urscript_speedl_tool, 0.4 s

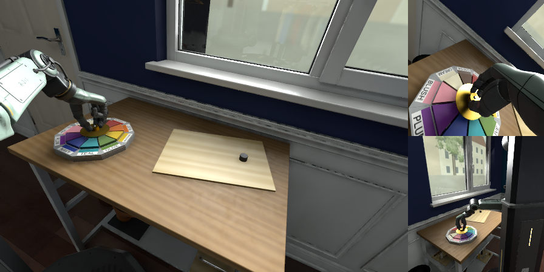R -376 375 595, 1 100 1, 37 -1 93, 18, tips 20 38 148, 31 75 150, 8 75 150, -14 52 67. Camera 440, 5 54 84, 100 -10 0

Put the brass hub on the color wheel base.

speedl(in_tool([0.000, 0.000, 0.016, 0.01, 0.00, 0.00]), a=5)
rq_move(249)
set_thumb([0.000, 0.000, 0.000])
set_index([0.000, 0.000, 0.000])
set_middle([0.000, 0.000, 0.000])
set_ring([0.000, 0.000, 0.000])
